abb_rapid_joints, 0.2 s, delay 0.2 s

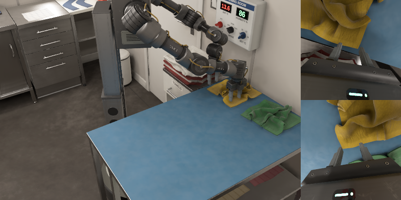R joints 44 -3 -22 37 -51 -72 -50, 601 -107 872, 1 2 -100, 89 46 2, 51. L joints 54 8 -78 65 -75 -34 86, 503 71 878, 3 -4 -100, -78 -62 1, 53. Torso joints 940. Base. Camera 156 -1637 1959, -2 82 -58, 100 0 -4
T_ROB_R: MoveAbsJ [43.9,-2.6,-21.6,37.2,-51.0,-72.1,-50.2], vmax, fine, tool0;
T_ROB_R: g_MoveTo 50.6;
T_ROB_L: MoveAbsJ [53.8,8.4,-77.8,65.1,-74.8,-34.0,85.7], vmax, fine, tool0;
T_ROB_L: g_MoveTo 53.3;
Set_torso [939.8];
Set_base [0.0,0.0,0.0];

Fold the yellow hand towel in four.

T_ROB_R: MoveAbsJ [46.3,-3.8,-25.9,28.6,-44.2,-66.5,-57.9], vmax, fine, tool0;
T_ROB_L: MoveAbsJ [53.7,4.7,-81.3,55.2,-71.1,-31.5,75.9], vmax, fine, tool0;
